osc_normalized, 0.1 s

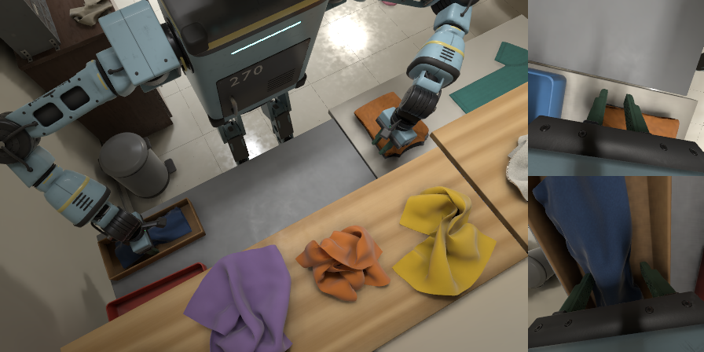R 232 -514 23, 0 -1 -100, 100 -1 0, 78. L 343 263 107, -1 -26 -97, -100 1 1, 28. Base. Camera 610 -234 1045, -35 13 -93, 47 88 -6

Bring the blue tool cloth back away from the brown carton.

[-0.003, -0.001, -0.008, 0.000, 0.000, 0.000, -0.41, 0.000, 0.000, 0.000, 0.000, 0.000, 0.000, 0.49, 0.000, 0.000, 0.000]
